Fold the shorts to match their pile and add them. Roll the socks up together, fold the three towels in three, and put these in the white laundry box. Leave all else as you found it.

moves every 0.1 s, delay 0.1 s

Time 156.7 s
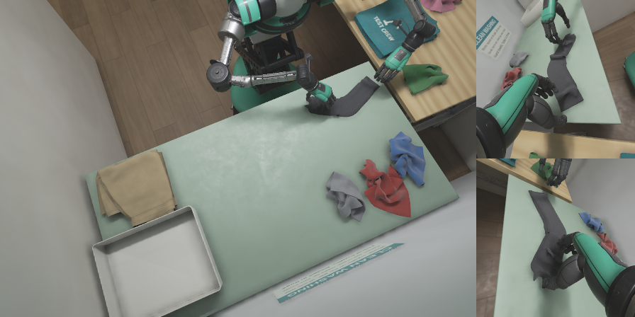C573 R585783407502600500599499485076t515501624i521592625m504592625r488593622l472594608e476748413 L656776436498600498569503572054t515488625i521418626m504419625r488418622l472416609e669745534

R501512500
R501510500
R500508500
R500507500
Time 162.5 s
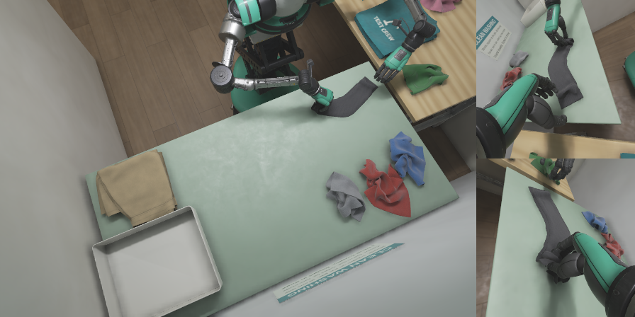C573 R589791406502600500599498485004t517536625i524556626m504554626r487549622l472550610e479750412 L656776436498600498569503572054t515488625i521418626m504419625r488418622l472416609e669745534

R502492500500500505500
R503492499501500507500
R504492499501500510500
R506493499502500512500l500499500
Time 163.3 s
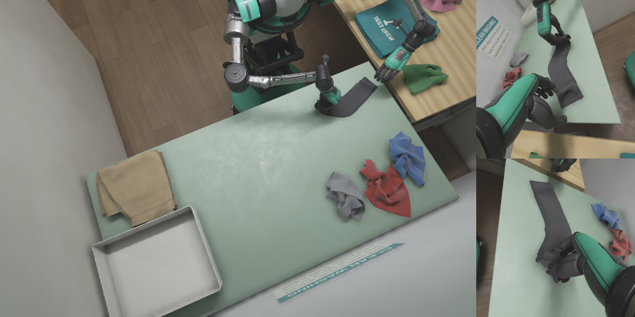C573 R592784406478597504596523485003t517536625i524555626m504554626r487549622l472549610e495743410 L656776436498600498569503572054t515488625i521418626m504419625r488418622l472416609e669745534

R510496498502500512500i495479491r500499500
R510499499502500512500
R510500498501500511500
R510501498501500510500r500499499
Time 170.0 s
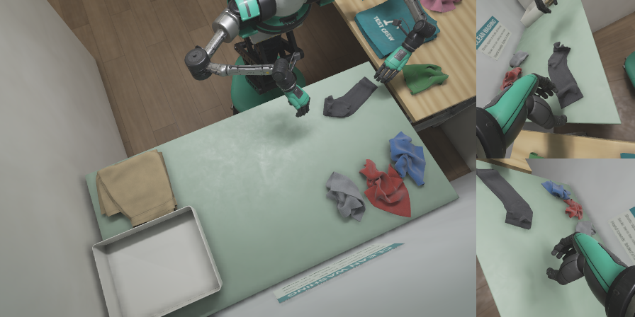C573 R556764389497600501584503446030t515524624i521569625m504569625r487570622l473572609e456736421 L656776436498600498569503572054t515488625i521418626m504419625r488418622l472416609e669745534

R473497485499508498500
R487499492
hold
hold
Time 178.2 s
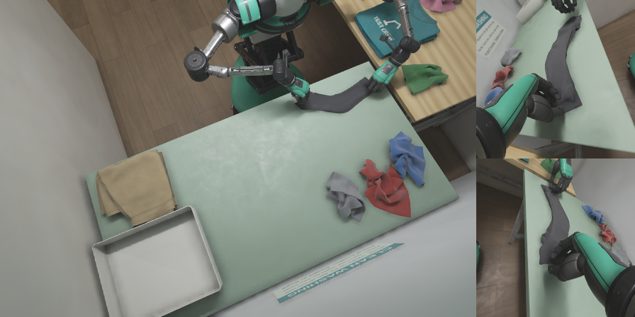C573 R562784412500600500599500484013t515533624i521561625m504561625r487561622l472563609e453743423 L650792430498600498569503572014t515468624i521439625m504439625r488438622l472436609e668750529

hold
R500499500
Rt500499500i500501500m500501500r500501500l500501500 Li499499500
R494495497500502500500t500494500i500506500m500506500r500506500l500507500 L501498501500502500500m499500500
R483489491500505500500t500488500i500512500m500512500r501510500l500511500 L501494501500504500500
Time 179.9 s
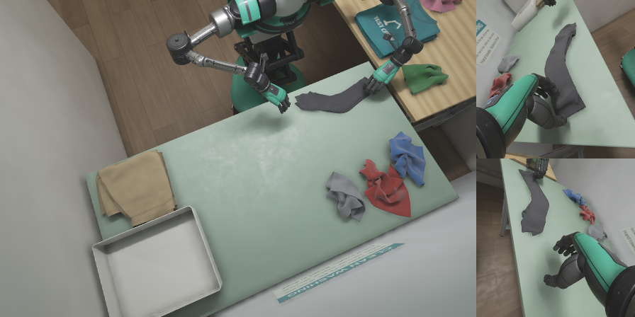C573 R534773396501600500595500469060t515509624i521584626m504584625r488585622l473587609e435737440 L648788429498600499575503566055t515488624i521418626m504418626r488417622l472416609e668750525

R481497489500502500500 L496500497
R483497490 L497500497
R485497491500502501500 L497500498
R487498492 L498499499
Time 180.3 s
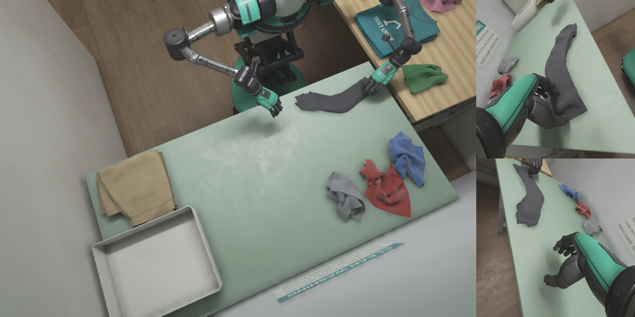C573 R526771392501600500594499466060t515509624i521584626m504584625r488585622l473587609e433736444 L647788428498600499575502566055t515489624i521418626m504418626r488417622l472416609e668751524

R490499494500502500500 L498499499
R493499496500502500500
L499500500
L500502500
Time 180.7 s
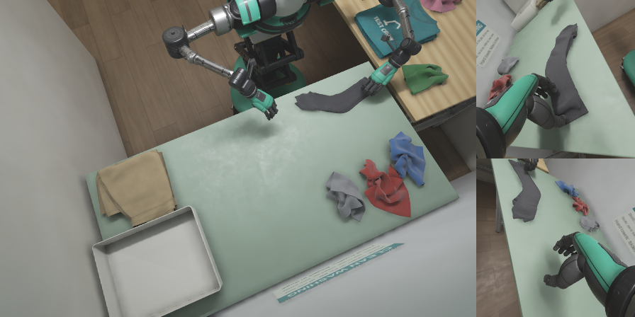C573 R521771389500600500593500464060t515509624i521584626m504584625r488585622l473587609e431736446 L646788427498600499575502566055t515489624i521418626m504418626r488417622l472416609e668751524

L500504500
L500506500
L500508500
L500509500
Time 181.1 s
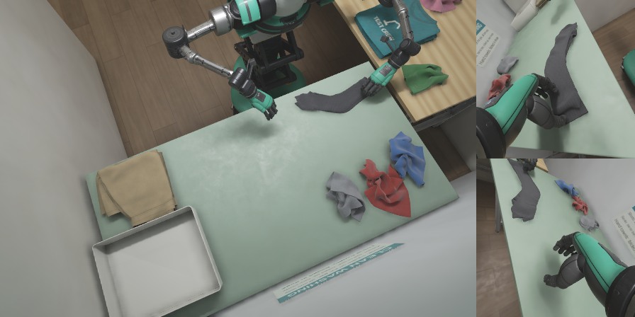C573 R521771389500600500593500463060t515509624i521584626m504584625r488585622l473587609e431735446 L646789427498600499575503566055t515489624i521418626m504418626r488417622l472416609e668751524

L500508500
L500505500t500498500m500501500
L499503500t500496500i500501500m500501500r500506500l500505500
Lt500491500i500503500m500502500l500506500
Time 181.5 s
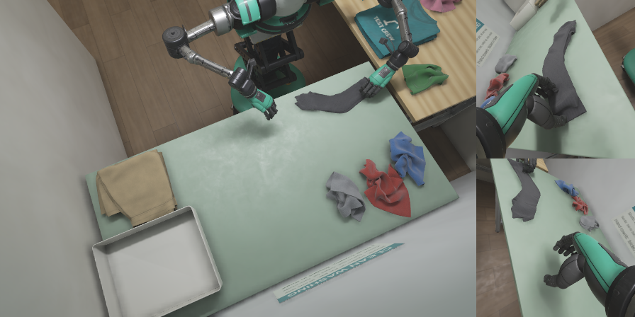C573 R521771389500600500593500463060t515509624i521584626m504584625r488585622l473587609e432735446 L646792427498600498575503566055t515488624i521418626m504418625r488417622l472416609e668752524

L499503499t500499500i500501500m500501500r500504500l500503500
L499503499t501489499i500506500m500504500r500504500l500503500
L498503499500500500500t500498500i500503500m500502500r500501500l501501500
Lt500495500i500503500r500503500l501503500
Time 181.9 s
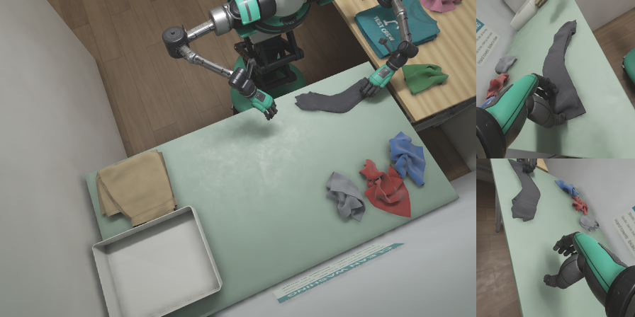C573 R521771389500600500593500463060t515509624i521584626m504584625r488585622l473587609e432735446 L645792426498600498575503566048t515484624i521421626m504421625r488423622l472421609e668752524

L499503499t501487498i500509499m500505500r500504500l500504500
L499503499t500499500i500504500r500502500l500502500
L498503499t500500501i500504500m500504500r500502500l500502500
L499502499500500500500t500497500i500503500m500501500r500504500l500504500
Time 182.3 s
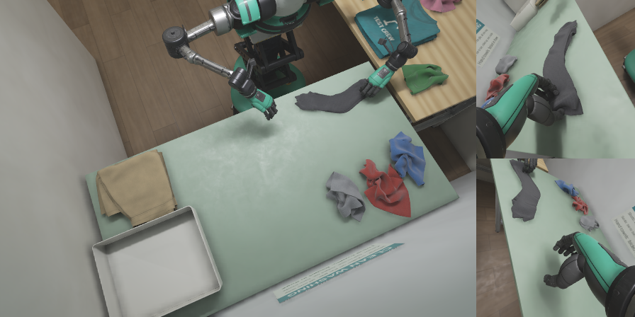C573 R521771389500600500593500463060t515509624i521584626m504584625r488585622l473587609e432736446 L645792426498600498575503566033t515474624i521426625m504425625r488427622l472425609e668753523

L499503499t501482495i500509498m500504499
L499503499t503469489i499516496m500508498r500504500l500504500
L498502499t503471488i499517495m500509498r500503500l500503500
L498501499500500500500t502482493i499513497m500507499r500504500l500504500
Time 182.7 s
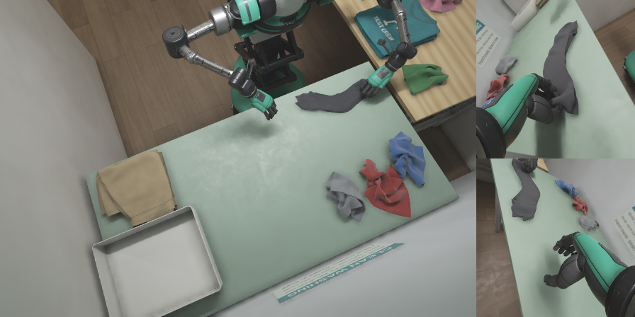C573 R521771389500600500593500463060t515509624i521584626m504584625r488585622l473587609e432736446 L644793425497600497575504566011t516459620i521436624m504431624r488431622l472429609e668753523

Li500512496m500506499r500504500l500504500
L498501499499500501500i500512497r500504500l500504500
Lt502485493i500514496m500505499r500504500l500504500
L498502499t502487494r500504500l500504500
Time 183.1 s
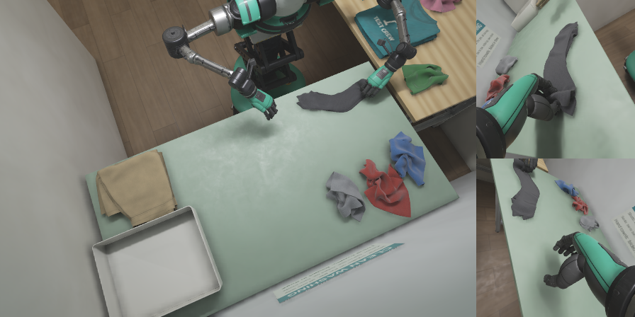C573 R521771389500600500593500463060t515509624i521584626m504584625r488585622l473587609e432736446 L644792425497600497575504566001t517453619i521438624m504436623r488435622l472433610e668753523

L498502499500500501500t502484492i499516495m500506499
L498502499t502483492r500503500l500503500
L498502498t502482491i499517494m500506498
L498502498t502481491m500507498r500502500
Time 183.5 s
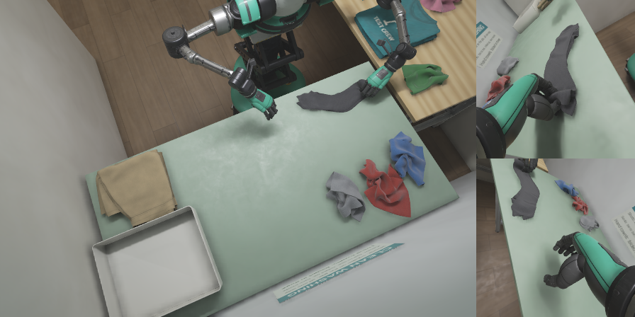C573 R521771389500600500593500463060t515509624i521584626m504584625r488585622l473587609e432735446 L643792424495600496575506566000t517453619i521439625m504438624r488440622l472438610e668753523

L498502498t502481490i500518493l500502500
L498502498r500502500
L498502499t502480489i499519493m501507497
hold
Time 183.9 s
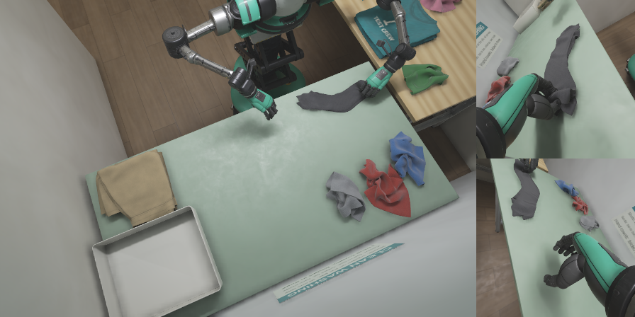C573 R521771389500600500593500463060t515509624i521584626m504584625r488585622l473587609e432736446 L642792423495600496575506566000t517453620i522438625m503439624r488442622l472440610e667754522

hold
L500501500m500508497
Ll500501500
hold
Lt502479489i499520492r500501500
hold
hold
Lm501508497
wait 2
R500500499
hold
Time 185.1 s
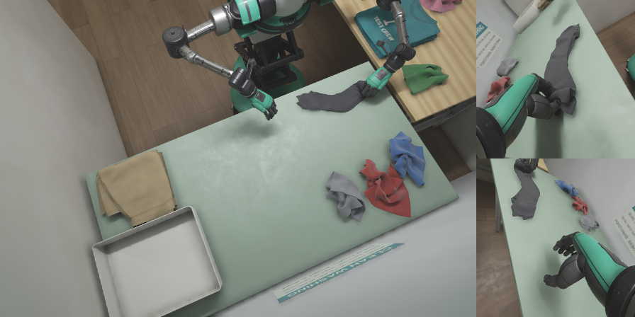C573 R521771389500600500593500463060t515509624i521584626m504584625r488585622l473587609e432736446 L642792423495600496575506566000t516453620i520438625m504439625r488444622l472442609e667754522

hold
L500500500
L500496500
L499490500
L499486500i500521492l500501500
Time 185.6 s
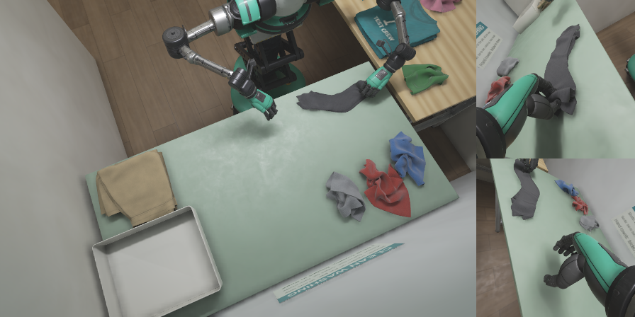C573 R521771388500600500593500463060t515509624i521584626m504584625r488585622l473587609e432736446 L642792423495600496575506566000t516453620i520438625m504439625r488444622l472442609e667754522

L499483500
L498482500r500501500
L498481499499501500500t502479488
L497480499498501502500
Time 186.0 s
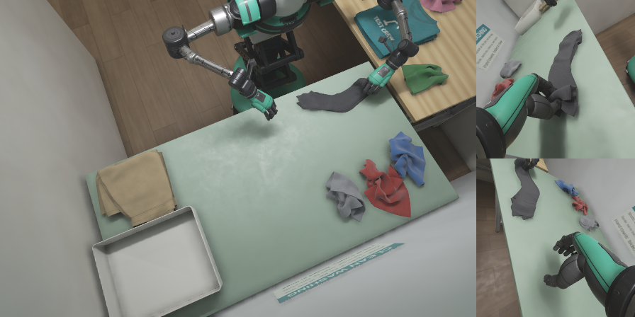C573 R521771388500600500593500463060t515509624i521584626m504584625r488585622l473587609e432736446 L641785423496600496575506566000t517453620i522438626m504440625r488444622l472443609e668752521

L496479499498502503500
L494478500498502504500
L493476500497502504500
L490475499497502504500e501493498
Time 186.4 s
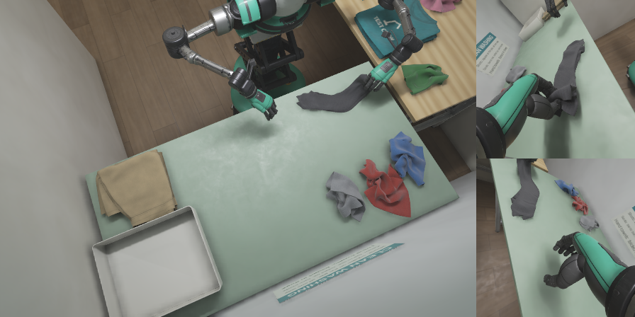C573 R521771388500600500593500463060t515509624i521584626m504584625r488585622l473587609e432736446 L639777423492599494576510564000t517453620i522438626m504440625r488445622l472443609e668751520

L488473499497502504500
L487472498497502504500
L485472498497502504500
L485471498497502504500
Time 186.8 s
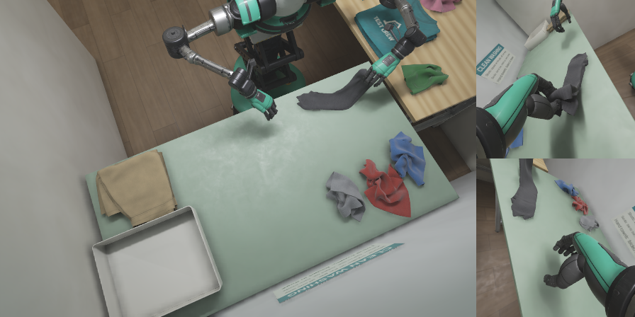C573 R521771388500600500593500463060t515509624i521584626m504584625r488585622l473587609e432735446 L635766422486598490577517561000t517452620i522438626m504440625r488445622l472443609e668749518

L484471498497502504500
L483471498497502504500
L483471498497502504500
L483471497497502504500
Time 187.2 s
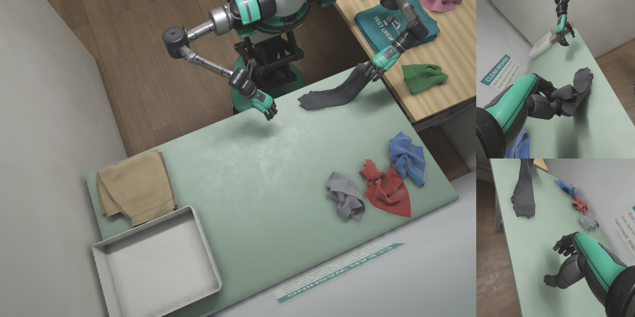C573 R521771388500600500593500463060t515509624i521584626m504584625r488585622l473587609e432735446 L628754421481597486578524558000t517452620i522438626m504440625r488445622l472443609e668748515

L484471497497502504500
L484471497497501504500t502479489
L484472497497501504500e498492488
L484471496497501505500m501509497e498491489
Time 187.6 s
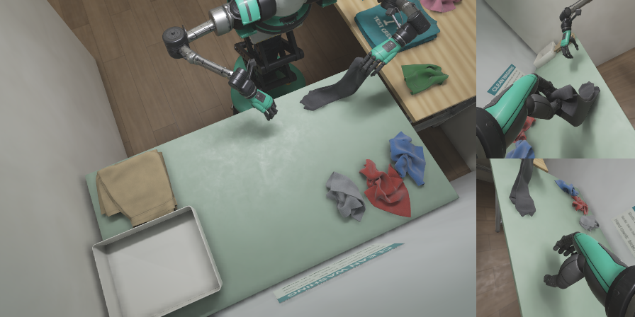C573 R521771388500600500593500463060t515509624i521584626m504584625r488585622l473587609e432735446 L621742419475595482578531555000t518452620i522438626m504440625r488445622l472443609e667746509

L484471496497501505500m501509496
L482471496497501505500t502479488i498522491l501501500
L481472496497501504500r500501500
L481471495497500504500
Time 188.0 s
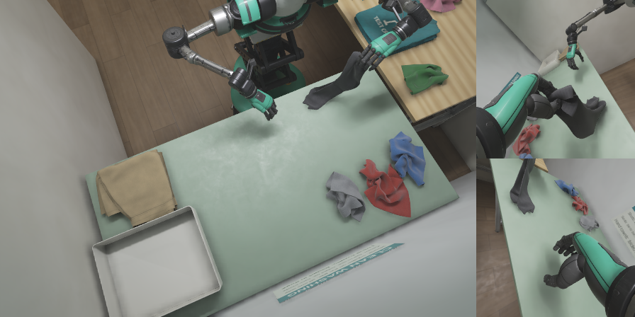C573 R521771388500600500593500463060t515509624i521584626m504584625r488585622l473587609e432736446 L614730418469593479577538552000t518452620i522437626m504440625r488445622l472443609e666743504

L481471495497500505500
L481470495497501505500
L480471495497501505500
L479470494497501505500
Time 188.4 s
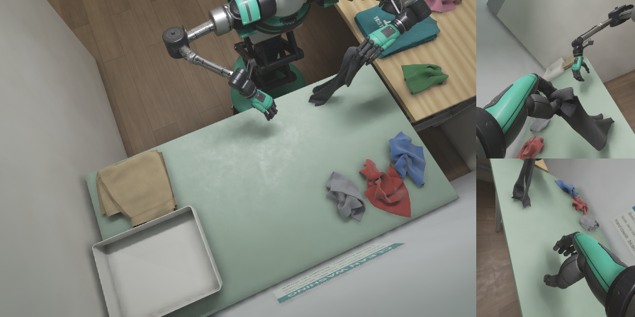C573 R521771388500600500593500463060t515509624i521584626m504584625r488585622l473587609e432736446 L606718415463590476575544550000t517452620i521437626m504440625r488446622l473444609e663739497

L478470494497501505500e492486484
L478470493497501504500
L478470493497500504500
L477469493496500505500
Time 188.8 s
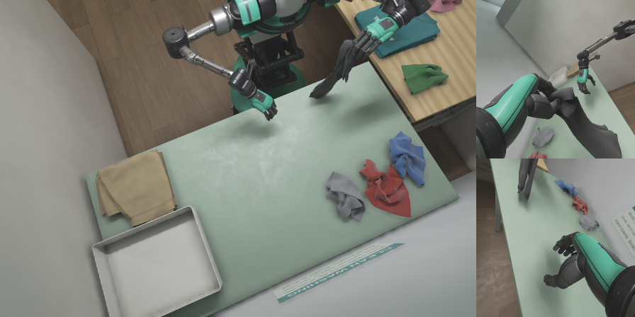C573 R521771388500600500593500463060t515509624i521584626m504584625r488585622l473587609e432736446 L596706412457586473572551547000t517452620i521437626m504440625r488446622l473444609e660734490

L479472494497501505500
L486482497498501503500
L495493499
hold
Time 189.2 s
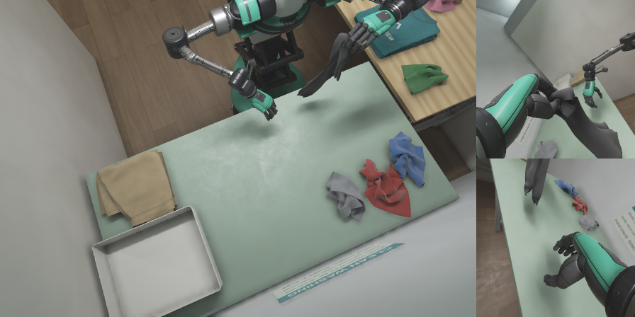C573 R521771388500600500593500463060t515509624i521584626m504584625r488585622l473587609e432736446 L588695410452583471570556544000t517452620i521437626m504440625r488446622l473444609e655729484

hold
hold
hold
hold
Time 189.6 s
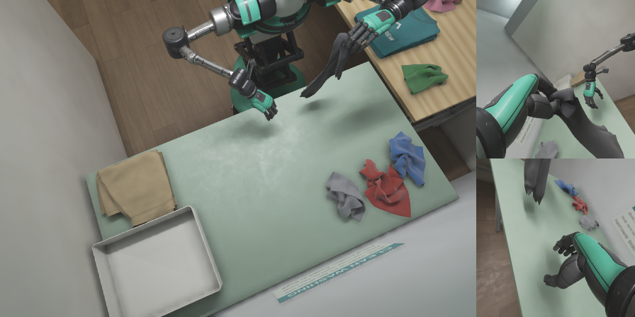C573 R521771388500600500593500463060t515509624i521584626m504584625r488585622l473587609e432736446 L588695410452583470570556544000t517452620i521437626m504440625r488446622l473444609e655730484

hold
hold
hold
hold
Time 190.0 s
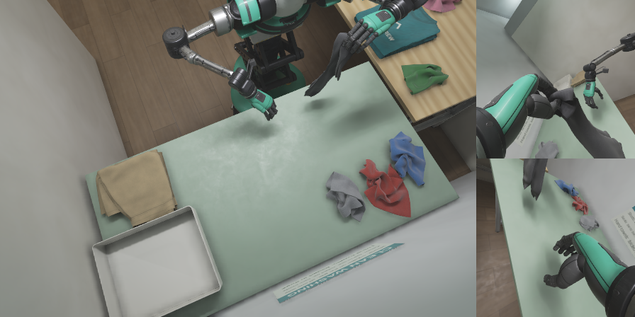C573 R521771388500600500593500463060t515509624i521584626m504584625r488585622l473587609e432736446 L588695410452583470570556544000t517452620i521437626m504440625r488446622l473444609e655730484

hold
hold
hold
hold
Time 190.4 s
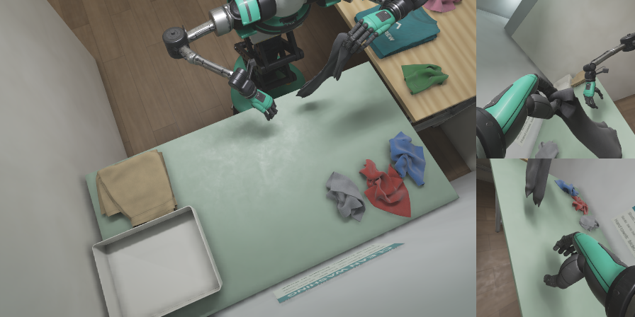C573 R521771388500600500593500463060t515509624i521584626m504584625r488585622l473587609e432736446 L588695410452583470570556544000t517452620i521437626m504440625r488446622l473444609e655730484

hold
hold
hold
hold
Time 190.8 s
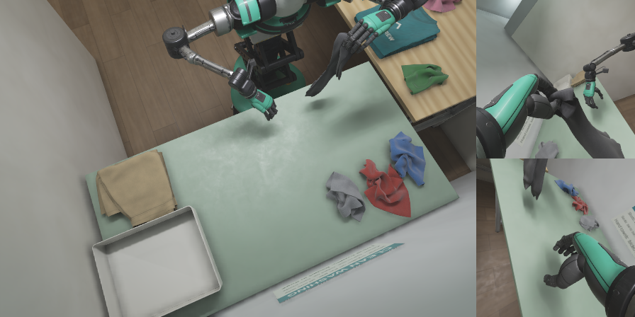C573 R521771388500600500593500463060t515509624i521584626m504584625r488585622l473587609e432736446 L588695410452583470570556544000t517452620i521437626m504440625r488446622l473444609e655730484

hold
hold
hold
hold
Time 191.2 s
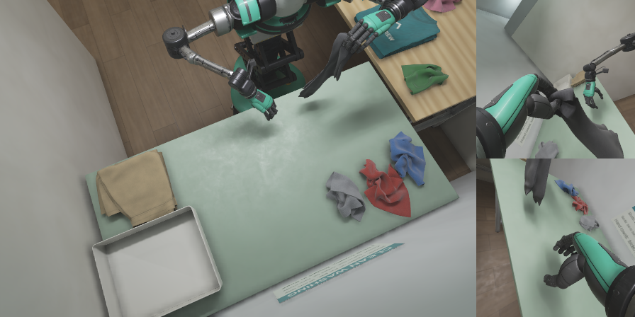C573 R521771388500600500593500463060t515509624i521584626m504584625r488585622l473587609e432736446 L588695410452583470570556544000t517452620i521437626m504440625r488446622l473444609e655730484

hold
hold
hold
hold
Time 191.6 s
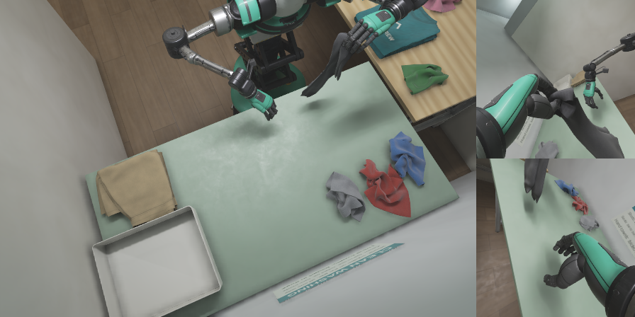C573 R521771388500600500593500463060t515509624i521584626m504584625r488585622l473587609e432736446 L588695410452583470570556544000t517452620i521437626m504440625r488446622l473444609e655730484

hold
hold
hold
hold
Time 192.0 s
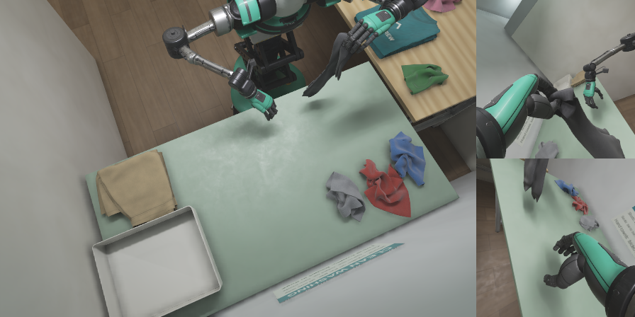C573 R521771388500600500593500463060t515509624i521584626m504584625r488585622l473587609e432736446 L588695410452583470570556544000t517452620i521437626m504440625r488446622l473444609e655730484

hold
hold
hold
hold
